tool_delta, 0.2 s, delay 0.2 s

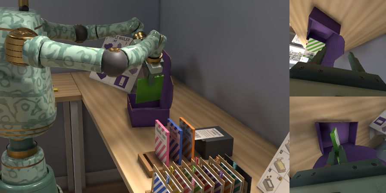R 26 450 1581, -7 88 47, -31 -47 83, 9. L 28 432 1875, 37 73 -57, 85 -1 53, 70. Base. Camera 647, 0 31 95, 100 -1 0

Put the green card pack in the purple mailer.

R491533573482498520499 L500500500 B500500500
